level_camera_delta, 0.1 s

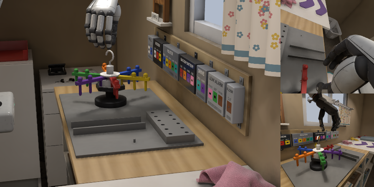R -115 304 1734, 0 100 1, -23 1 -97, 52, tips 22 30 176, 30 103 178, 6 103 178, -18 104 173, -39 107 155. Base. Camera 583, 0 28 96, 100 0 0

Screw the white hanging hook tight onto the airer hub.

R500493475499490500499t500500500i500500500r500500500l500500500
